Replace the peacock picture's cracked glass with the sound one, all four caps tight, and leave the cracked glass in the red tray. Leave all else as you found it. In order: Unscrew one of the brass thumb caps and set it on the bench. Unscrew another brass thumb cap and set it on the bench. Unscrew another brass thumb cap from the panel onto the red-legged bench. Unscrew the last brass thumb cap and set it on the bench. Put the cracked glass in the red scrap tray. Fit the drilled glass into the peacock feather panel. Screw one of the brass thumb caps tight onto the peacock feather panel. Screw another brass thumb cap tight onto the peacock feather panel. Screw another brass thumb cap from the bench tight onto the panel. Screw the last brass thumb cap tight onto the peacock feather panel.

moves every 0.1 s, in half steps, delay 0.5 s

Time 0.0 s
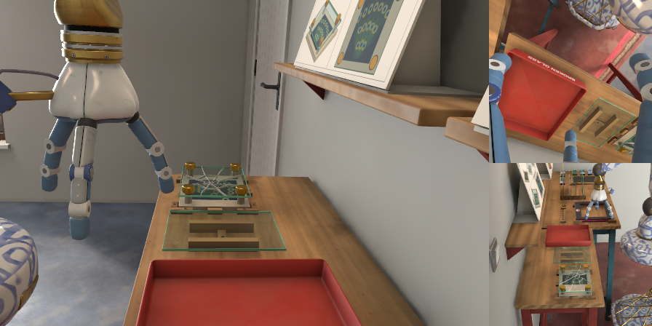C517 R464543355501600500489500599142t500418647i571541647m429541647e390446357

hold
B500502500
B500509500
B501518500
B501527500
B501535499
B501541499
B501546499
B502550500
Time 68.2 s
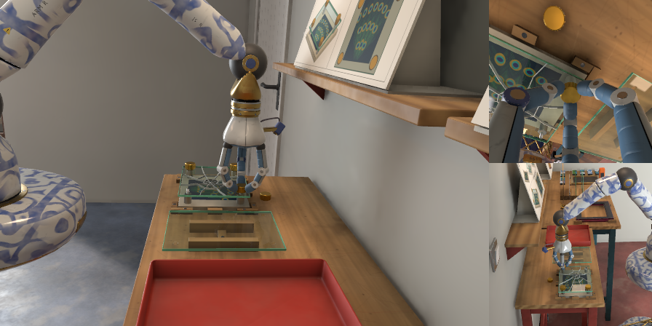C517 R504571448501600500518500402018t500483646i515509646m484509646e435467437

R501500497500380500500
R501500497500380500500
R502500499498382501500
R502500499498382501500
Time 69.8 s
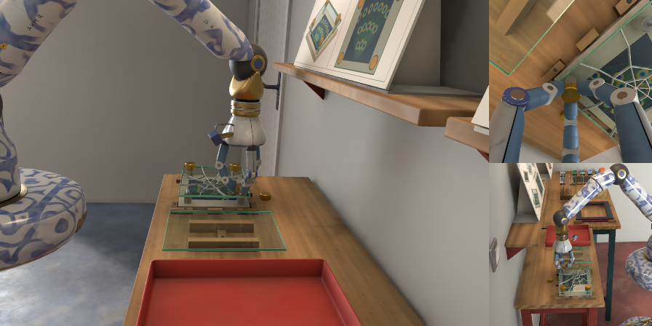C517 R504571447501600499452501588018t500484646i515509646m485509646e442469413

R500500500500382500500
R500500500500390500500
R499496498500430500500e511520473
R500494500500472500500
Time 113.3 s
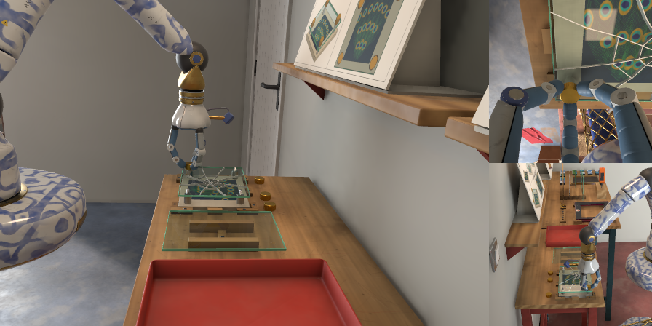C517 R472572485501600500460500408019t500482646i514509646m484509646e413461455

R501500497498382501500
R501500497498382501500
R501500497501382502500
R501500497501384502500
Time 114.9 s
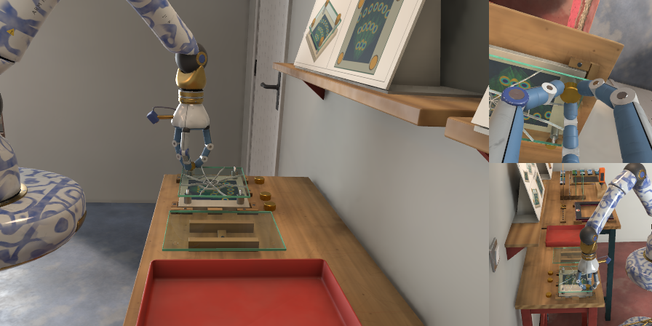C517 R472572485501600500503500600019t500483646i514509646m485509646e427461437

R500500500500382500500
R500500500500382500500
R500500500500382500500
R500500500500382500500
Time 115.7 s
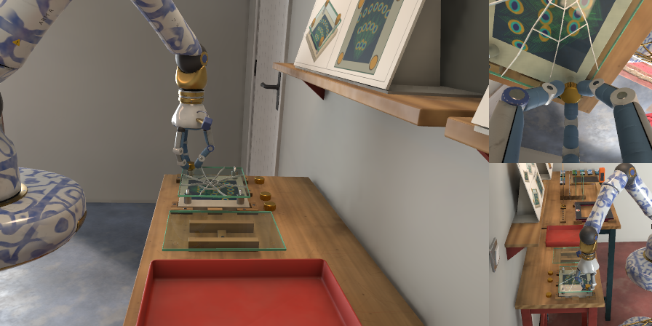C517 R472572485501600500401501488019t500483646i515509646m485510646e436465427

hold
Rt501514493i486489492m517492491
Rt501509496i491493495m510495495
Rt500503499i497498499m504498499e507508493
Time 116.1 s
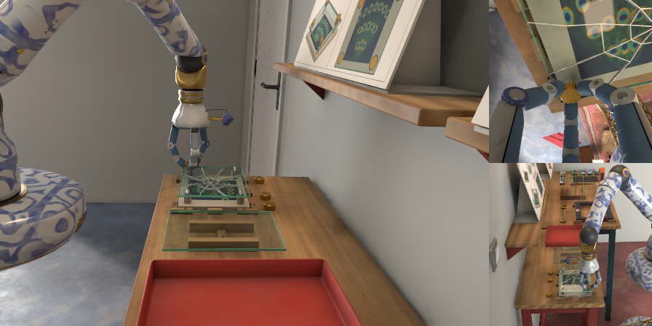C517 R472572485501600500443501418019t500483646i515509646m485510646e442469420

R499500498t500499500i501500500m499500500
R499498498t500499500i501500500m499500500e511510491
R500498500500506500500t500499500i501500500m499501500e512510492
R500500500501528502500t500498499i502501499m499501499e501500502
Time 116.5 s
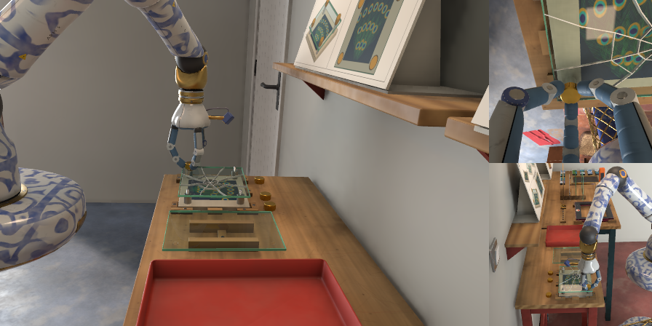C517 R472572485501600500453501412019t500483646i515509646m485510646e443471418

R500500500500554500500t500494499i505503499m496503499
R498500501500584500500t500494500i505503500m494503500
R499500498500606500500m496502500
R500498500500618500500m498500501
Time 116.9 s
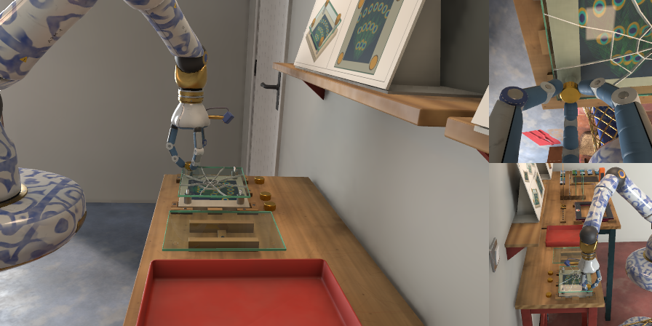C517 R472572485501600500453501412023t500481647i516510647m483510647e445472417

R500498500500620500500
R500498500500618500500i501500500
R500500500500620500500
R500500500500620500500
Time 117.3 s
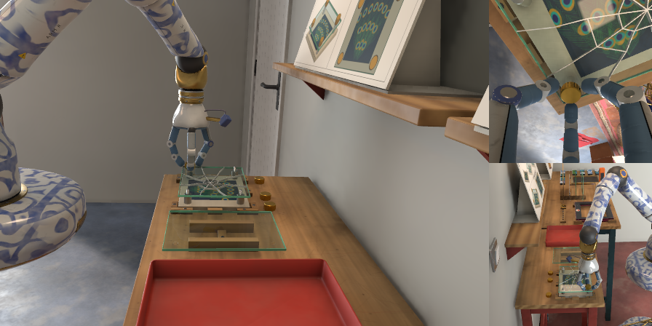C517 R472572485501600500418501443033t500475646i521512646m479513646e443470419

R500498500500620500500
R499498498498618501500
R500500500500618500500
R500500500500618500500
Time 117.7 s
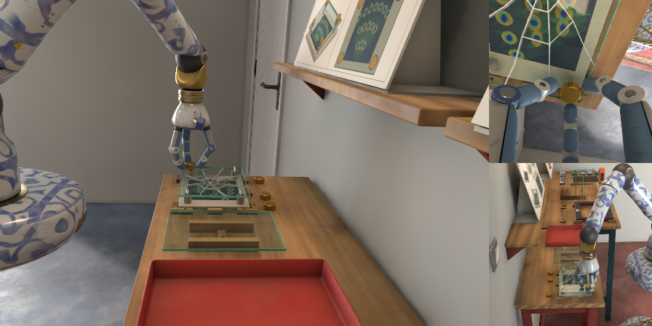C517 R472572485501600500404501527035t500474647i522513646m478513647e437466425

R500498500500618500500
R500500500500618500500
R502500499500618500500
R500500500500618500500
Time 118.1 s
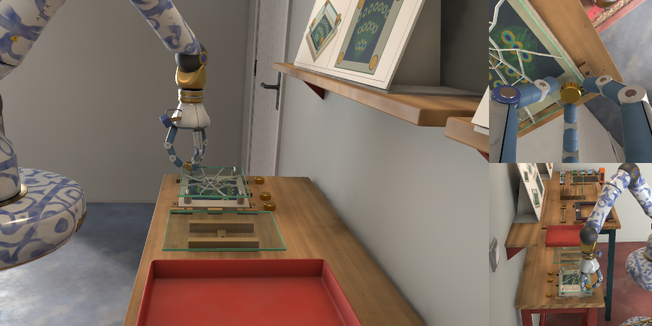C517 R472572485501600500450500586035t500474647i522513646m478513647e432463431

R500498500500618500500
R500500500500620500500
R500500500500620500500
R500500500500620500500
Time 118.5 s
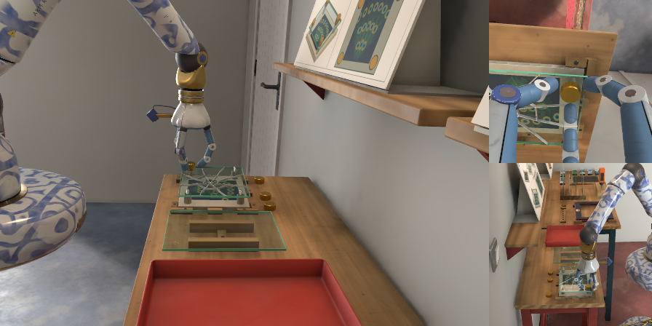C517 R472572485501600500534499594035t500474647i522513646m478513647e428461436

R500498500500618500500
R499498498500618500500
R499500498500618500500
R500500500500618500500
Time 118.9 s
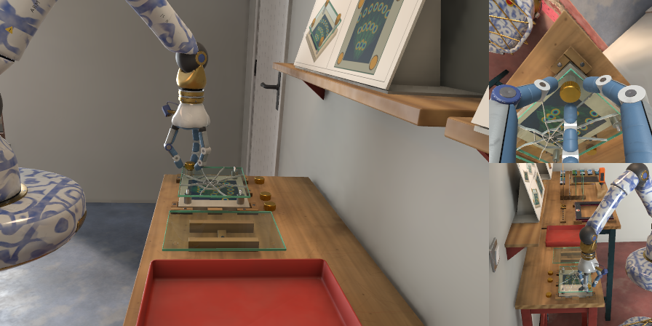C517 R472572485501600500597499524035t500474647i522513646m478513647e424460440

R500500500500618500500
R500500500500620500500
R500500500500620500500
R500500500500618500500
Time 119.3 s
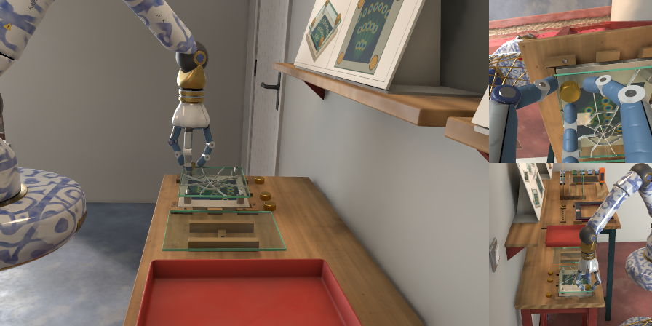C517 R472572485501600500581500441035t500474647i522513646m478513647e420460444

R500500500498618501500
R500500500498620501500
R500500500499612498500e475508531
R500498500499570498500
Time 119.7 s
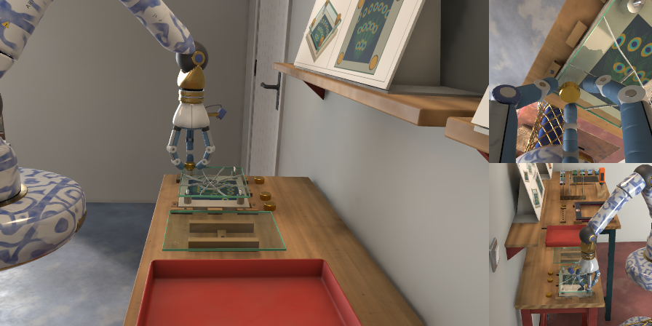C517 R472572485500600501507501400035t500474647i522513646m478513647e417460449

R498498501500526500500
hold
hold
Rt500503500i498499500m503498500e496502508
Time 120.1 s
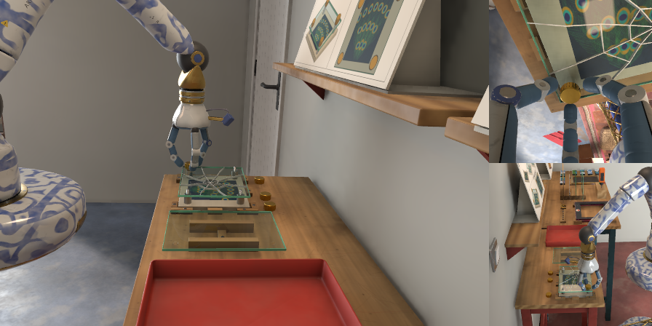C517 R472572485500600500436500423035t500474647i522513646m478513647e414461454

Rt500505500i496498500m505497500
R500500500500498500500t500505500e492504510
Rt500505500i496498500m505497500e492504510
R500502500500498500500t500505500i496498500m505497500
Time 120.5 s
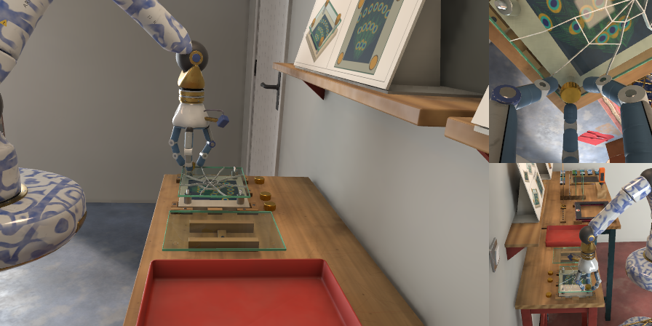C517 R472572485501600500415501447035t500474647i522513646m478513647e411462457

R500502500500494500500t500505500i496498500m505497500e494504509
R502500499500472500500t500500499i496497500m501500499e496502508
R500500500500446500500t500501500i500499500m503498499
R501502497500416500500t500508497i492495496m511494495
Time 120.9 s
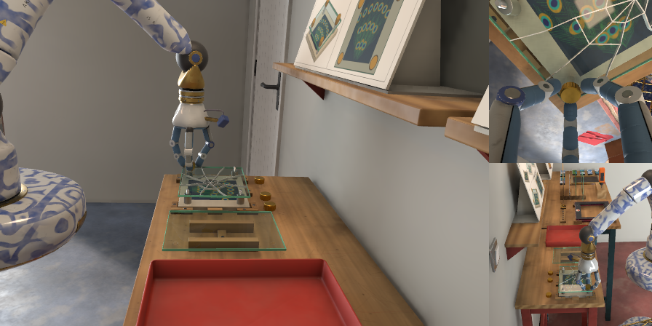C517 R472572485500600500416501446026t500479647i519511646m482510647e410462458

R499500498500394500500t500513495i486491492m518491491
R500498500500382500500t500518491i481488488m524488486
R502500499500382500500
R502498499500380500500m522489487
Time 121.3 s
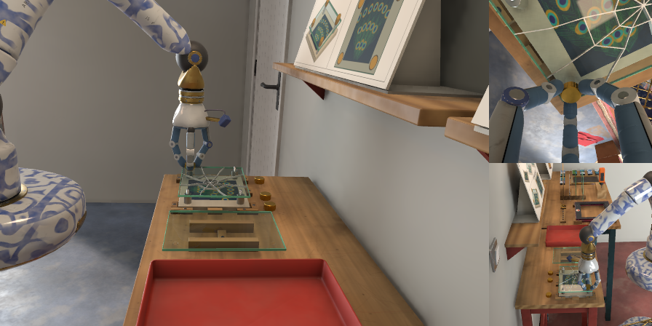C517 R472572485500600500424501435022t500481647i516510647m483509648e409463460

R502498499502380499500
R502498499502380499500
R501498497500380500500
R502498499500380500500
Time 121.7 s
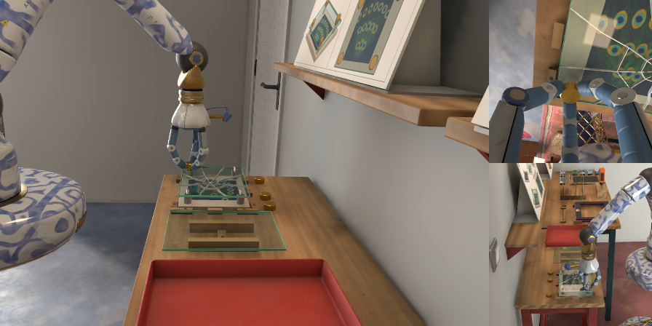C517 R471572485500600500480500402019t500483647i515509646m485508647e412462456

R502498499500380500500
R502498499500382500500
R502498499500380500500
R502498499501382502500
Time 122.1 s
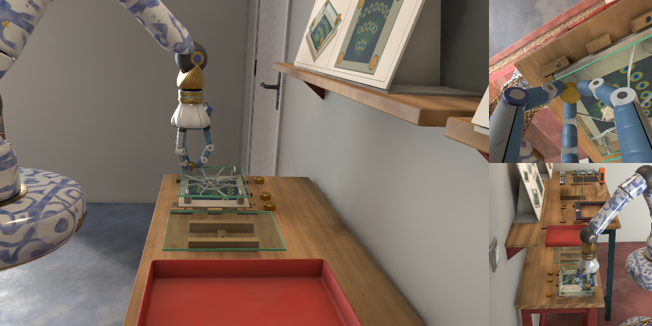C517 R472572485501600500571499429018t500483647i515509646m485508647e416460451

R502500499501382502500
R500500500500380500500
R500498500500380500500
R500498500500380500500
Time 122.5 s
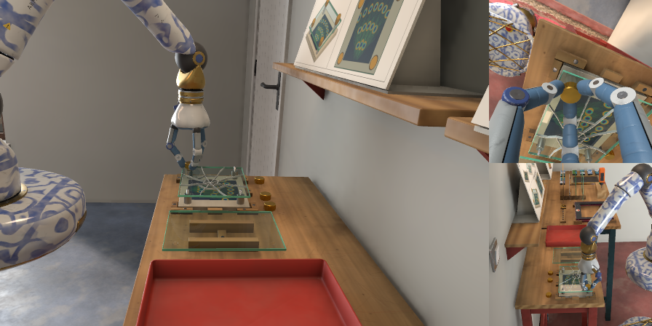C517 R472572485501600500600499509018t500483647i515509646m485508647e419460446

R500500500500380500500
R500500500500380500500
R500500500500380500500
R500500500500380500500
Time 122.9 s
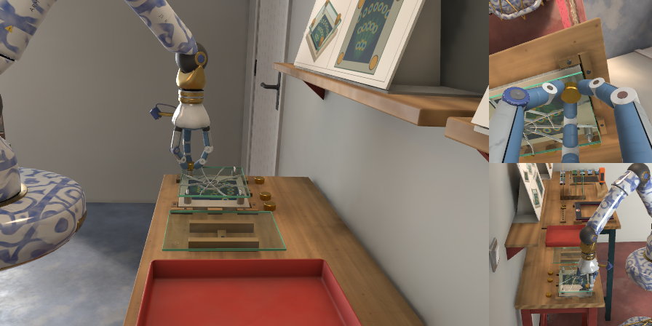C517 R472572485501600500557499582018t500483646i515509646m485508647e423460441

R499498498500380500500
R499498498500382500500
R499500498500382500500
R500500500498382501500
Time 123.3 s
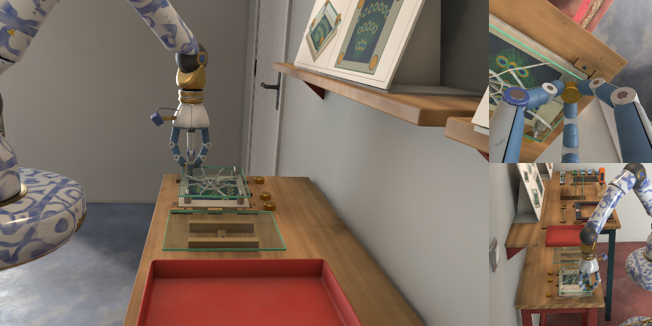C517 R472572485501600500473500596018t500483646i515509646m485508647e427461437

R499500498498380501500
R499500498500380500500
R499498498501380502500
R499500498501380502500
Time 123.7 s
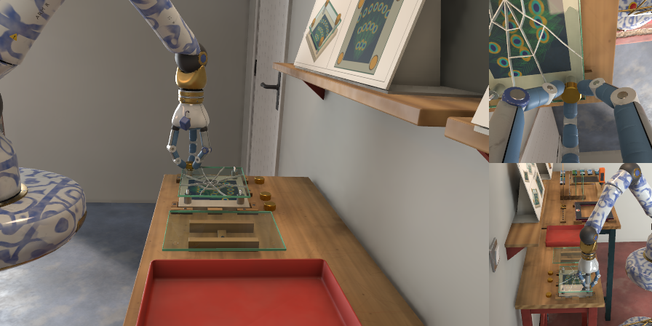C517 R472572485501600500409501541018t500483646i515509646m485508647e431462432

R499500498500390500500e543534457
R502498499500430500500
R502498499500474500500
hold
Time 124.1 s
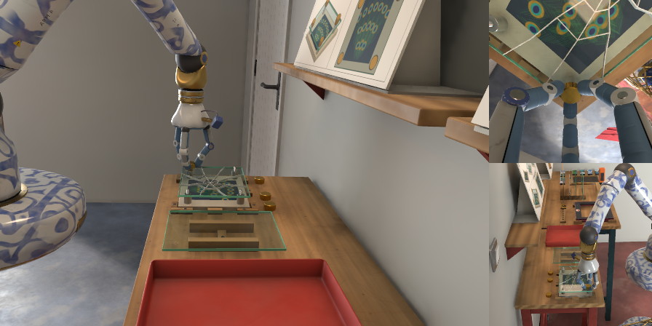C517 R472572485501600500410501456018t500483646i515509646m485508647e436465427

R499500498500500500500
Rt500512495i487492493m515492492
Rt500509496i489493495m513494494
R501498497500502500500t500503498i496498498m504498498e506506494
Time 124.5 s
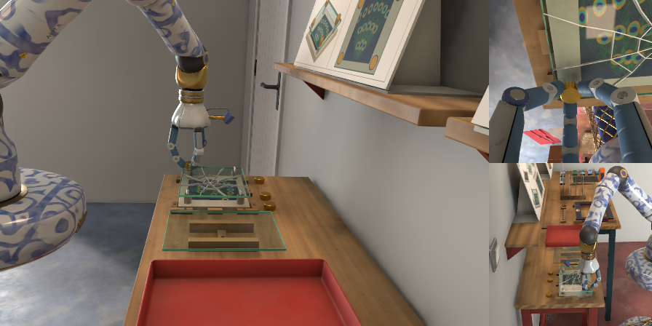C517 R472572485500600500454500411018t500483646i515509646m485508647e443470419

Rt500500499i500501500m499500500e509508489
Rt500499500i501501500m499501500
R500498500500506500500t500499500i502501500m499501500e506506494
R500498500500528500500t500499500i502501500m499501500
R500500500500556500500t500495499i505503499m495504499
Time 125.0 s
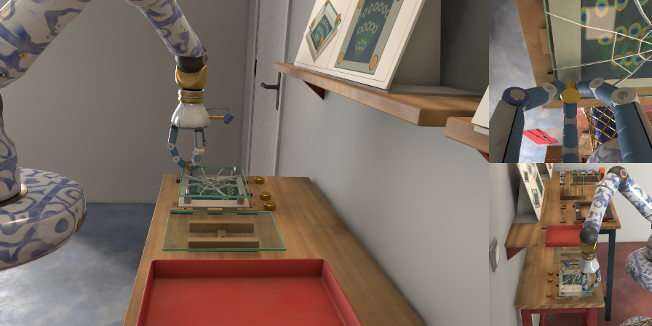C517 R472572485501600500455500411019t500483647i515509646m485508647e443470419

R498500501500584500500t500493499i505503500m495504499
R500500500500606500500t500495500m496503499
R500498500500618500500
R500498500500620500500
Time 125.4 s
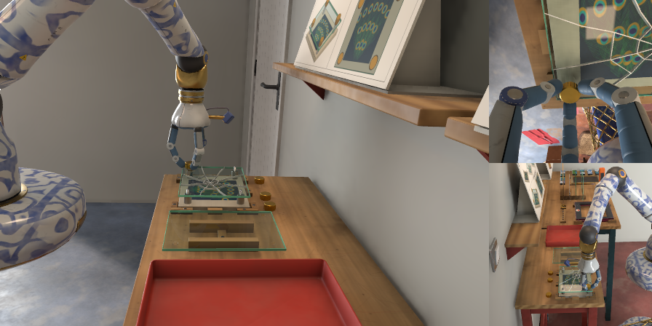C517 R472572485501600500453500412023t500480647i517510647m483509648e444472417

R500498500500620500500
R500500500500620500500
R500500500500618500500
R500500500498620501500
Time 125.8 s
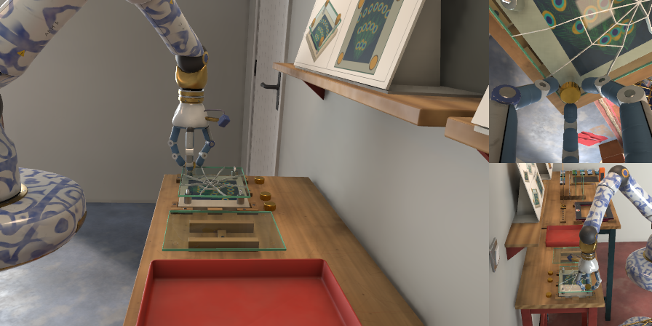C517 R472572485501600500413501451034t500474646i521512646m478513647e441468421

R500498500498620501500
R500498500500620500500
R500498500499618498500
R500500500500620500500
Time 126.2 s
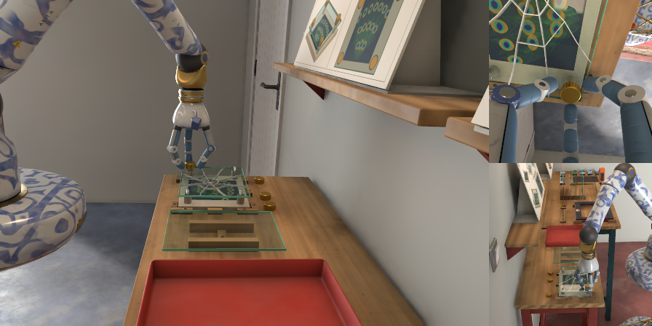C517 R472572485501600501407500537036t500474647i522513646m478513647e435464427

R500500500500620500500
R499500498500618500500
R500500500500618500500
R500500500500620500500
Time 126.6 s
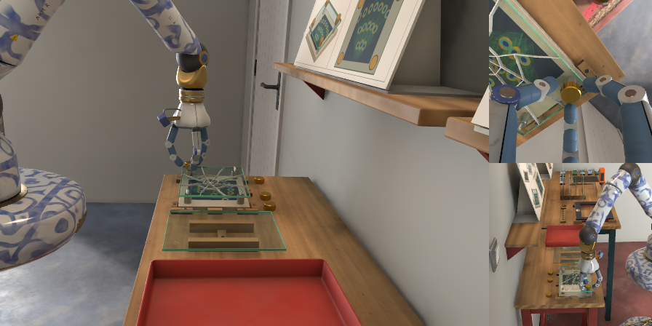C517 R472572485501600500468500595036t500474647i522513646m478513647e430462432

R500498500500620500500
R500498500500618500500
R500500500500618500500
R500500500500620500500
